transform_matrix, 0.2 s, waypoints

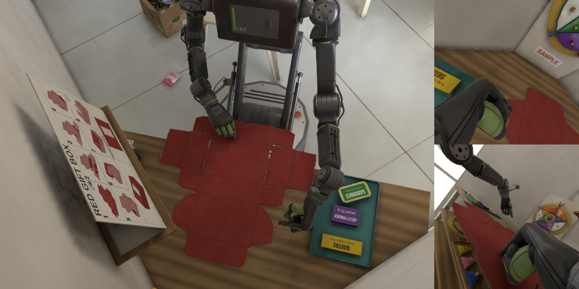R 384 -22 853, 44 44 -78, 54 57 62, 0, tips 21 44 80, 18 48 125, 6 43 74, -10 40 66, -22 39 60. L 686 221 926, 24 -82 -51, -81 -46 36, 0, tips 21 -44 80, 17 -47 124, 6 -44 75, -10 -40 66, -22 -39 60. Base. Camera 1025 225 2315, -37 -19 -91, -25 96 -9
right matrix: -0.717 0.543 0.438 0.384 0.697 0.567 0.439 -0.022 -0.010 0.620 -0.785 0.853; gripper: 0.000; thumb: 0.021 0.044 0.080; index: 0.018 0.048 0.125; middle: 0.006 0.043 0.074; ring: -0.010 0.040 0.066; little: -0.022 0.039 0.060
left matrix: 0.530 -0.812 0.243 0.686 -0.331 -0.462 -0.823 0.221 0.781 0.356 -0.514 0.926; gripper: 0.000; thumb: 0.021 -0.044 0.080; index: 0.017 -0.047 0.124; middle: 0.006 -0.044 0.075; ring: -0.010 -0.040 0.066; little: -0.022 -0.039 0.060
base: 0.000 0.000 0.000

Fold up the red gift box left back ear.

right matrix: -0.717 0.543 0.437 0.383 0.697 0.567 0.439 -0.021 -0.010 0.620 -0.785 0.846; index: 0.017 0.047 0.125; little: -0.022 0.038 0.060
left matrix: 0.613 -0.736 0.287 0.700 -0.197 -0.494 -0.847 0.222 0.765 0.463 -0.448 0.907; thumb: 0.022 -0.045 0.081; index: 0.017 -0.048 0.125; little: -0.022 -0.039 0.059
